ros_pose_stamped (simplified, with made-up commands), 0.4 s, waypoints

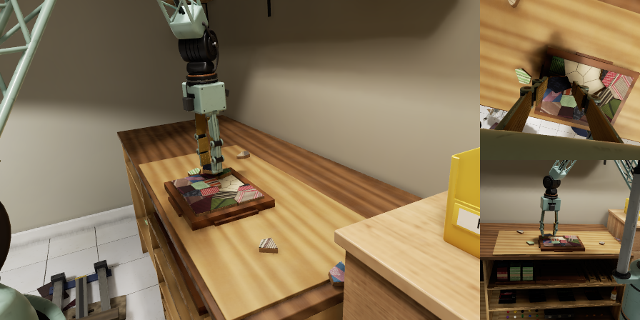R 528 519 889, 0 2 -100, 14 -99 -2, 67. Base. Camera 234 -412 1230, 37 87 -33, 91 -41 -7
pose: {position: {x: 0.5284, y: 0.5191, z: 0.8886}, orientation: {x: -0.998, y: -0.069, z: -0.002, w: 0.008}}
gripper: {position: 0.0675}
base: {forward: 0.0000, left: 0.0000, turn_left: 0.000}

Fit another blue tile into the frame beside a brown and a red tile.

pose: {position: {x: 0.5390, y: 0.4314, z: 0.8850}, orientation: {x: -0.985, y: -0.173, z: 0.001, w: -0.002}}
gripper: {position: 0.0582}
